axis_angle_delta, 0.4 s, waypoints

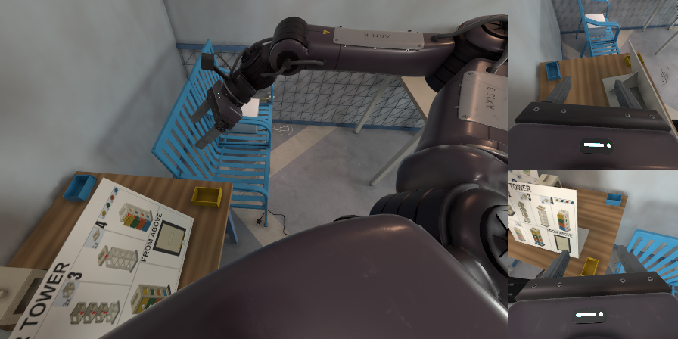R 495 -73 308, 14 76 -64, 98 -18 -1, 88. L 449 381 316, 53 -58 -62, -73 -68 1, 78. Base. Camera 117 -32 651, 50 -27 -83, -47 -88 0

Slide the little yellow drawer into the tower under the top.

right position: -4.6 -1.5 -14.3; rotation: -0.03 0.00 -1.00 14.7
left position: 10.7 1.5 -10.5; rotation: 0.09 0.04 1.00 10.1
base: 0.0 0.0 0.0
